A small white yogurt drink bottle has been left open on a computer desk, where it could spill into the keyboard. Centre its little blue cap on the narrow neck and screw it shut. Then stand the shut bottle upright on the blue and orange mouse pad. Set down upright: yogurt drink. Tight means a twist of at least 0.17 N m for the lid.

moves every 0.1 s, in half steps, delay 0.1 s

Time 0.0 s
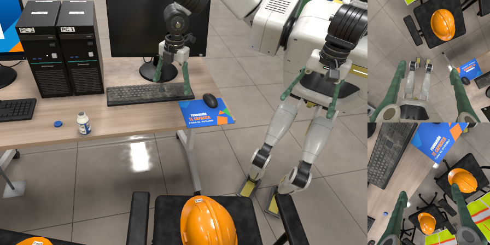C544 R499646448500600500586500448124e516548517 L603621400500600500414500552124e669539371

hold
R486498501498490502500e506492499
R466496501496476504500e512482499
R440494500495458509500e512482501
R418492500493442515460
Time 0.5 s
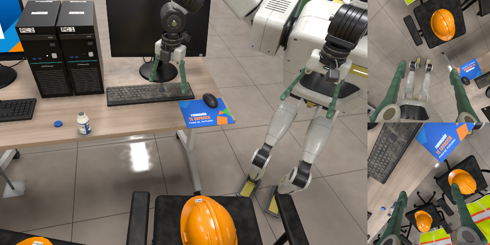C544 R494645448498600498592501460124e517546517 L603621400500600500414500552124e669539371

R404492502494434519460
R400492504496432519460
R400492502498430520460
R400492500498430524467
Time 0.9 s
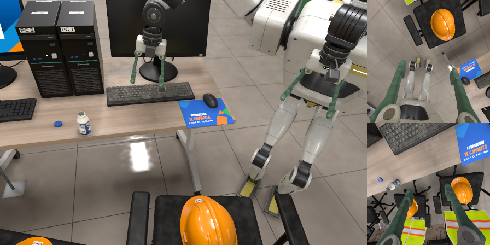C544 R473643448489599491599512509084e518545518 L603621400500600500414500552124e669539371

R402494502499432526500
R402494502501432526500
R400494502505434528500
R400494502507434529500
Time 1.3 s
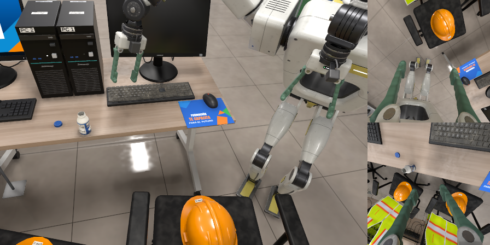C544 R452642449478596482577528557057e517546517 L603621400500600500414500552124e669539371

R400494500507434531500
R400496500507436531500
R402496502509436533500
R402496502512436535500
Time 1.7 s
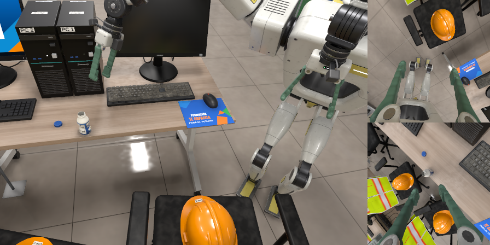C544 R430641449469591475533536587056e515549513 L603621400500600500414500552124e669539371

R402496502514438535500
R400498502514440537500
R400498502516440539500
R400500500518442540500
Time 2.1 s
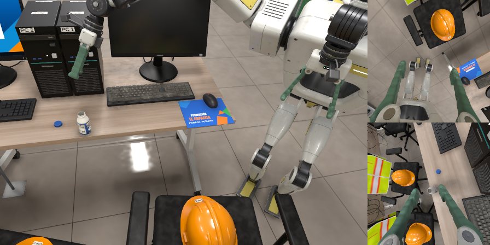C544 R408640450459585467481527594056e511554506 L603621400500600500414500552124e669539371

R412500501516450537500
R428500501513460531500
R446500502510470523500
R464500500506480517500
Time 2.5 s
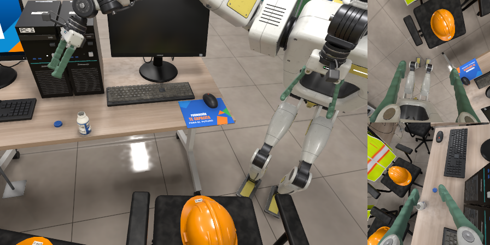C544 R390639450452579462444506583056e505566499 L603621400500600500414500552124e669539371

R478500498503488512500
R488500501
R496500500500498502500
hold
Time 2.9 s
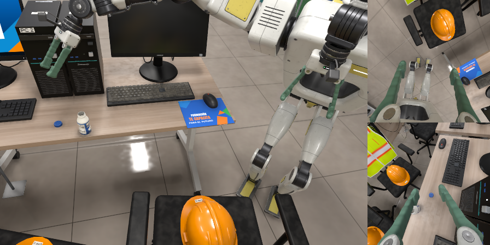C544 R386639450450577460438500578056e503572498 L603621400500600500414500552124e669539371

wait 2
R500502500 L500502500
R498510500e500506498 L500508500e500508498
R498522500e500516498 L500520500e498520496
R500536500e498526498 L498534498e497532494
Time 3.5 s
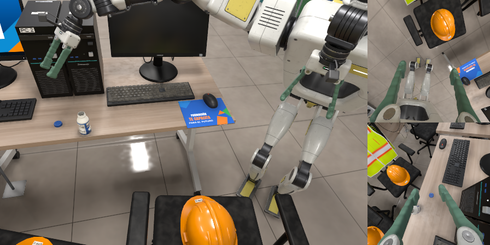C544 R386640450450577460437500578056e503572497 L603621400500600500414500552124e669540371

R500546498e498532500 L498544498e495542490
R498552498e496538500 L500552498e493548487
R500548500e496536500 L500546500502500500500e495544488
R500544500502500500500e498534500 L500544500e495542490
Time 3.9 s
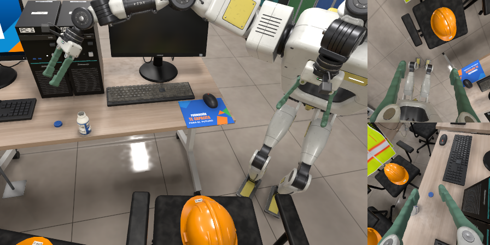C544 R386650449450577460437500578056e502580497 L603631399500600500414500552124e668549369

R500536498e498532500 L500538500500500500500e495540492
R500538500e498532500 L500540500e495540490
R500538502e498530500 L500540500e497540490
R500538500e498532500 L498544498502500500500e495546486
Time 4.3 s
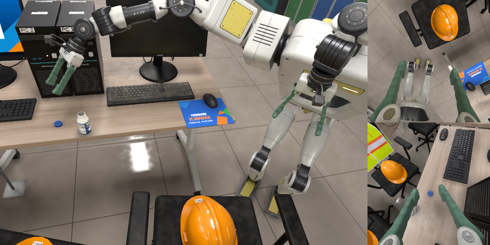C544 R386659450450577461437499578056e502587497 L603640399500600501414500552124e667558366

R500540498e498534498 L497550494504500498500e492552483
R498540500e498534500 L495554492504500498500e490554483
R500540500e498532500 L495556490504500498500e490556481
R500540500e498532502 L495556492504500498500e490556481
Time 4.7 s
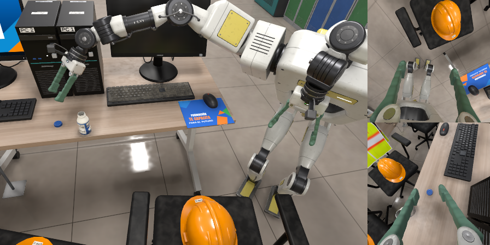C544 R385668449450577460437499578056e501594497 L602651398501600503414500552124e665569363

R500534500e498532502 L495552492e490552483
R500534500498500500500e500530502 L495552492504500498500e490552483
R500532502e500530502 L495550492e490552485
R500522500e502528504 L495538494e493544489
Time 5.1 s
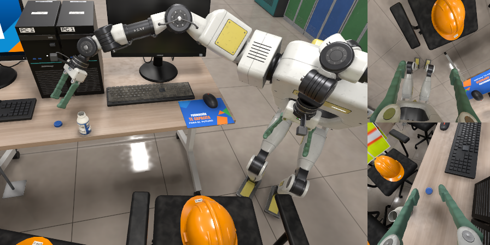C544 R386676450450577460437500578056e501601498 L601663397503600505414500552124e663581359

R502510502e502516504 L500520498502500500500e497526494
hold
L500500500500500500500
L500502500
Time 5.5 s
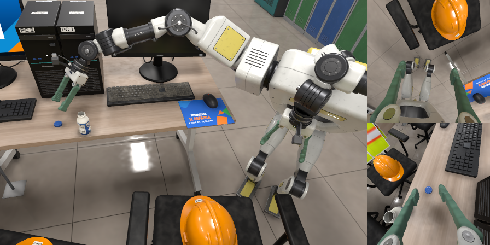C544 R386679450450577460437500578056e501605498 L600668396504600507414500551124e662587357

hold
hold
R495516492
R488536485
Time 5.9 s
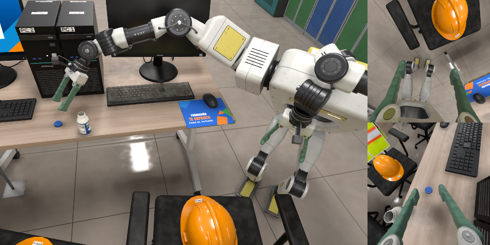C544 R386679450450577460437500578056e501605498 L600669396504600507414500552124e662587357

R482558480
R479568476
R482562482
R486548485498500502500
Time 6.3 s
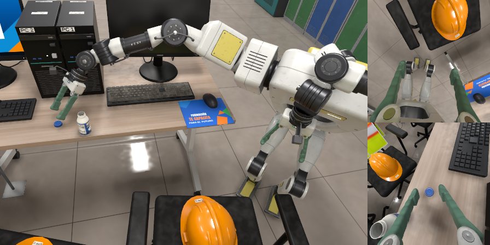C544 R382690446450577460437500578056e497614493 L600669396504600507414500552124e662587357

R491534491
R493524495
R496514496
R498510496
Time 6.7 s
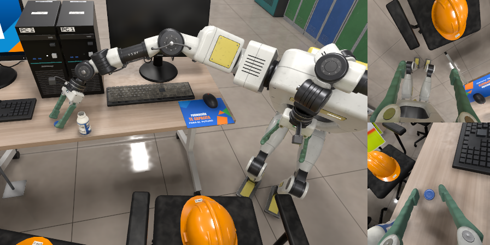C544 R380698443450577460437500578056e495622490 L600669396504600507414500552124e662587357

hold
hold
hold
R500502500500500500463
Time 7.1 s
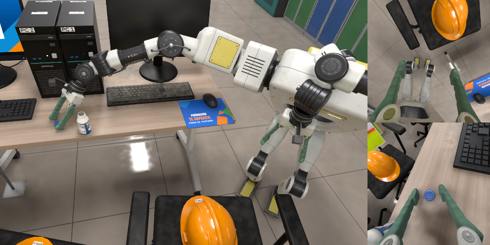C544 R380700443450576460437500578056e495623490 L600669396504600507414500551124e662587357

hold
hold
hold
hold
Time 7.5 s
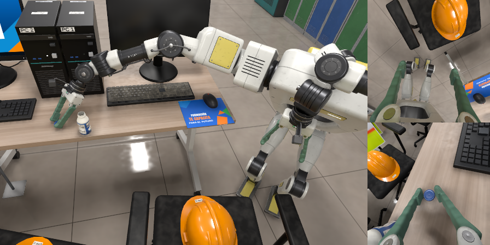C544 R380700443450576460437500578032e495623490 L600669396504600507414500552124e662587357

hold
hold
hold
R500478500
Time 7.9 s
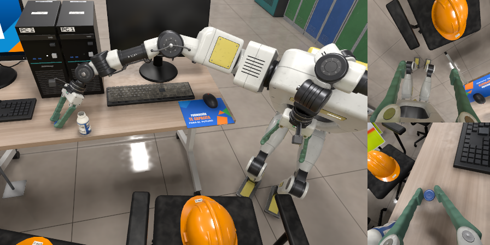C544 R380700443450576460437500578031e495623490 L600669396504600507414500552124e662587357

R502454500
R510428495502500498500
R517414490504500496500
R530410481507500493500
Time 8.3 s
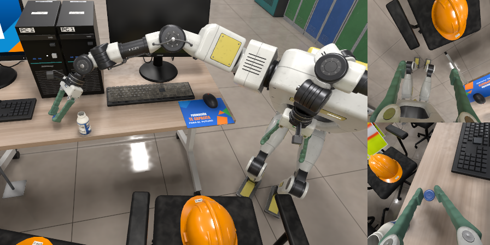C544 R381688442450577460437500578031e496617490 L600669396504600507414500551124e662587357

R542418474509500491500
R557434466509500489500
R568452461511500487500
R565474463511500487500
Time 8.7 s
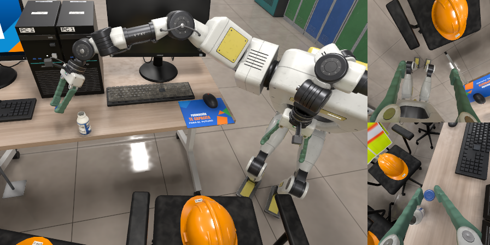C544 R391672436455582464437500578031e502602487 L600669396504600507414500552124e662587357

R553492466509500489500
R538504476505500491500
R525504485503500494500
R515502492
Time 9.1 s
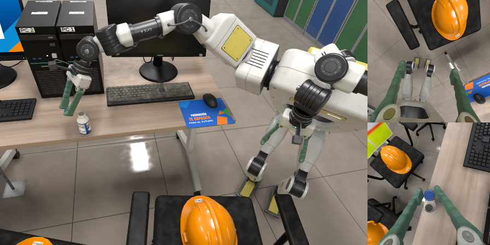C544 R402670430461587469438500578031e508593482 L600669396504600507414500552124e662587357

R508502495
hold
hold
R500500500
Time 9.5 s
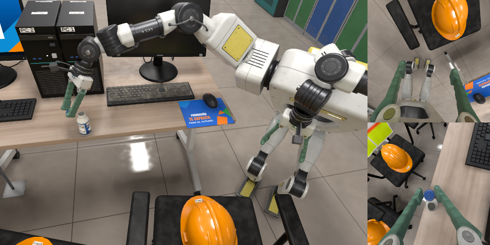C544 R403670429462587470437500578031e508592481 L600669396504600507414500552124e662587357

hold
R502500500
R509502507
R518504514
R524508520
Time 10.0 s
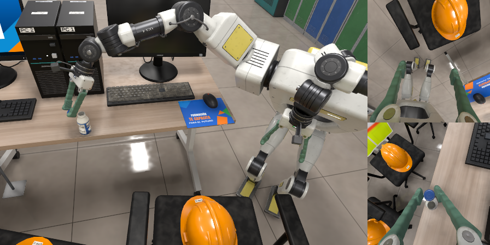C544 R405670430462587470437500578031e509591482 L600669396504600507414500552124e662587357

R526514521
R520516516
R511514507502500498500
R502512504
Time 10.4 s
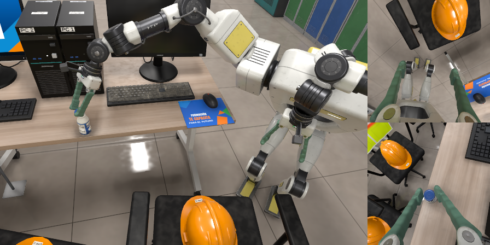C544 R409673434462587469437500578031e511587488 L600669396504600507414500551124e662587357

R500508502
R502504502
R504500502
R504500504
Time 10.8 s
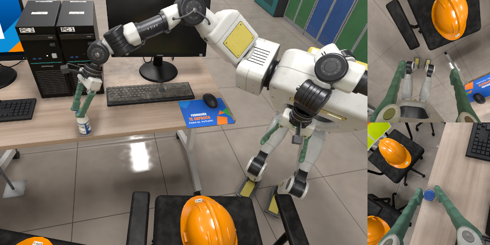C544 R410675434462588470437500578031e511588488 L600669396504600507414500552124e662587357

R502500504498500502500
R502500502493500509500
R502500502487500515500
R502500502484500520500
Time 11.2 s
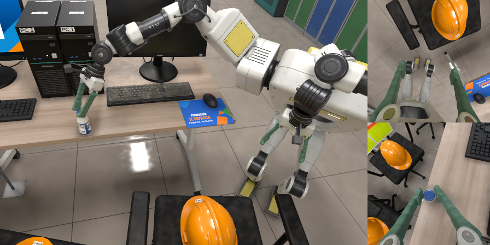C544 R410675435458585467438500578031e512586491 L600669396504600507414500552124e662587357

R502502502484498518500
R500506500491498511500
R498508498
R500512498500500500500
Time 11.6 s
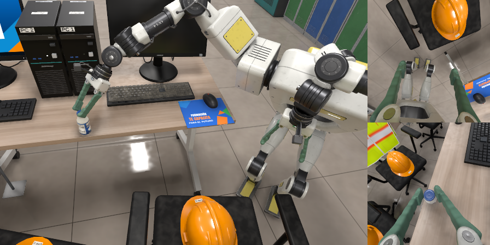C544 R411675435450576459437500578031e513586501 L600669396504600507414500551124e662587357

R498516500500504500500
R498516502500518500500
R498516502500532498500e497502490
R498516500500538498500e495506486
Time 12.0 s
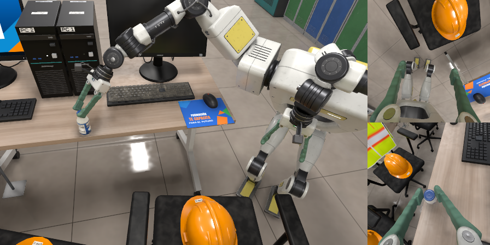C544 R411675435446576464444500583031e513585500 L601668396503600507414500552124e662587357

R496516502500538498500e492510481
R498516502500538498500e489512473
R498516502500540498500e487514469
R498516502500540498500e486516461
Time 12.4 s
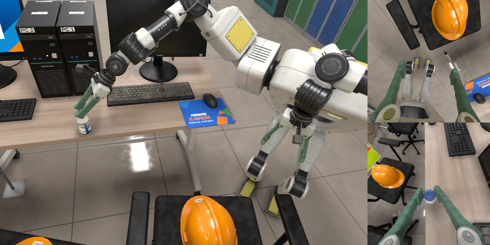C544 R410675436438576480470500595031e512586496 L601668396504600507414500552124e662587357

R498516502500540498500e486520457
R498516502500540498500e485524451
R498516502500536498500e485524453
R500516502500522498500e489518471
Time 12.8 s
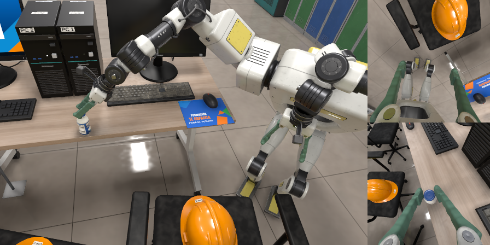C544 R410675436435576499499500600031e510589487 L601669396504600507414500552124e662587357

Re493512489
R500516500500502498500
hold
R500514500
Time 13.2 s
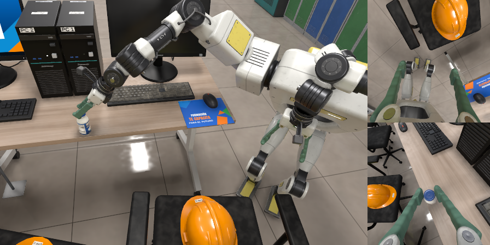C544 R410675436435576503505500600031e509591484 L601668396503600507414500551124e662587357

R498504500
R500490502
R513474505
R531460513e509482533
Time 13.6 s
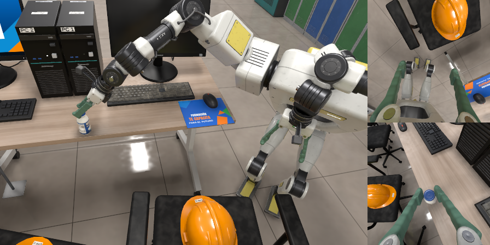C544 R410674437436577503505500600031e509591484 L600669396504600507414500552124e662587357

R561462528e511480565
R584472540e518476581
R597482544
R601494546
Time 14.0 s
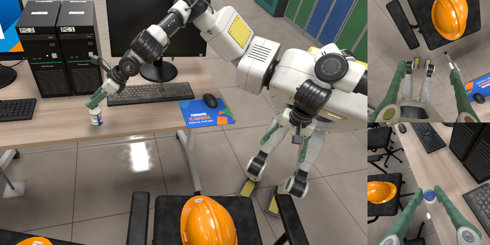C544 R425667443435576503505501600031e512586497 L600669396504600507414500552124e662587357

R601504546
R597510546e532480553
R585516542e528480539
R572520535
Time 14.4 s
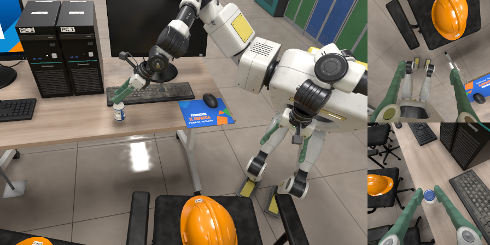C544 R446667453435576503505501600031e518582513 L600669396504600507414500552124e662587357

R555526525
R538530518
R521526510
R511522505
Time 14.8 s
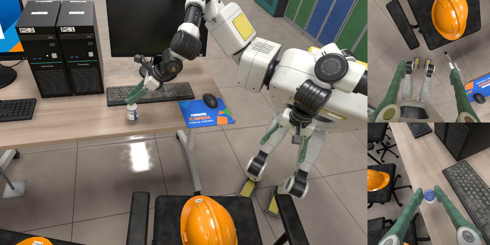C544 R457673458435576503505500600031e521581518 L600669396504600507414500552124e662587357

R504516504
R502510502
hold
hold
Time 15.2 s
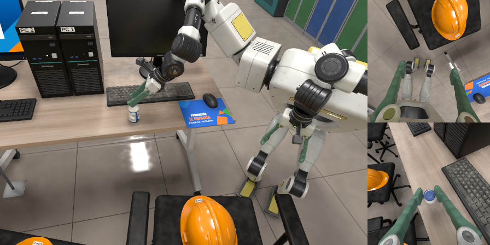C544 R458675459435576503505500600031e520582518 L601669396504600507414500552124e662587357

hold
R500500500500500500500
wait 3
R500500500500500500520
hold
hold
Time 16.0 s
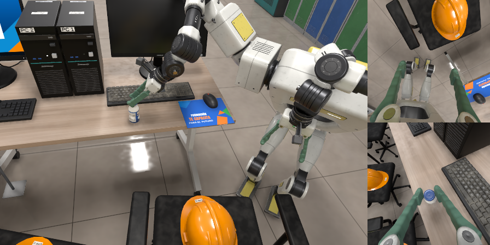C544 R458675459435576503505500600033e520582518 L600669396504600507414500552124e662587357

hold
hold
hold
R500500500503496494500
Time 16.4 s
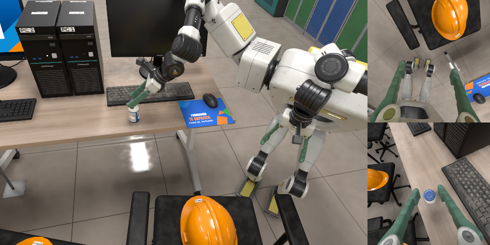C544 R458675459435576503505500600052e520582518 L600669396504600507414500552124e662587357

R500500500510486477500
R504500500517474466500e505498512
R504498500523456466500e510490503
R504496500529442467500
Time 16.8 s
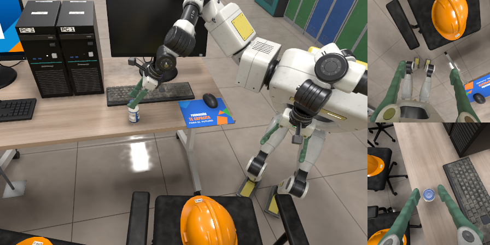C544 R458675459449586503489491599052e520582520 L600669396504600507414500552124e662587357

R504496500529436471500
R502500500527430473500
R502500500524426475500
R502498500522424478500
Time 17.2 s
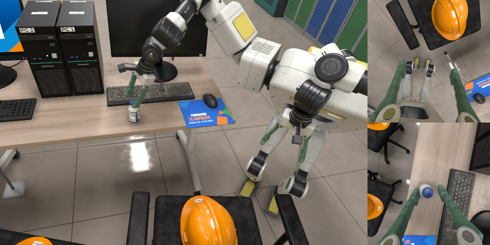C544 R459675459469595502440479577052e521580517 L600669396504600507414500552124e662587357

R502498500520420480500
R502500500516418480500
R502502500514416480500
R502502500512414483500
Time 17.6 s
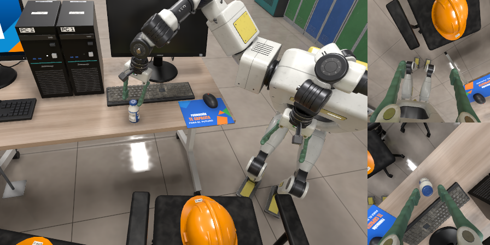C544 R460674458483599501405484525052e522577512 L600669396504600507414500552124e662587357

R502502500508410483500
R502502500506414483500
R502502502505428487500e488508483
R500504500501444490500e478522502
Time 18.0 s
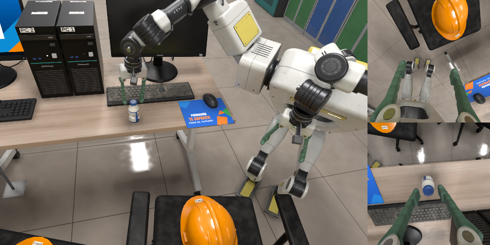C544 R460675459496600501408496461052e523575503 L600669396504600507414500552124e662587357

R500506500499464494500e482520504
R500504502500482498500
hold
R502498500500498500500
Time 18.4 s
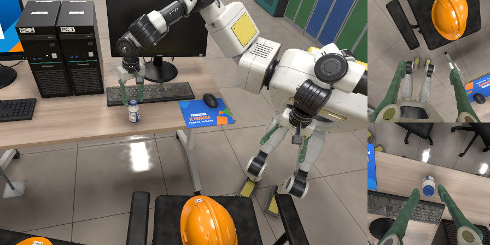C544 R460676459499600500420499440052e520578504 L600669396504600507414500551124e662587357

R500500500
hold
hold
R500504498
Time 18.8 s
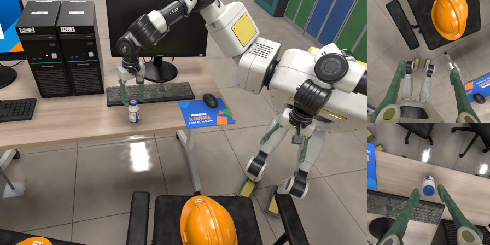C544 R460676459499600500420499440052e520578504 L600669396504600507414500552124e662587357

R500510498
R500510498
R500506498500500500460
R500502500500500500460
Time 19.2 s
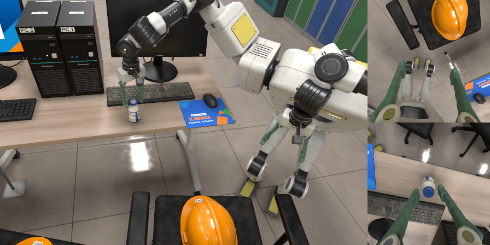C544 R460677458499600500420499440052e519579504 L600669396504600507414500552124e662587357

R500500500500500500460 L500500500
R500500500
R500500500500500500460
R500500500500500500467
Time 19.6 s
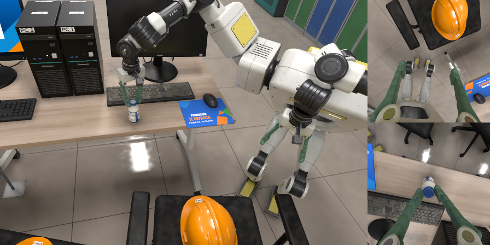C544 R460677458499600500420499440032e519579504 L600669396504600507414500552124e662587357

hold
hold
R502498500 L500502498500498502460
R508488499500498500500 L497508492499488512460e526498479
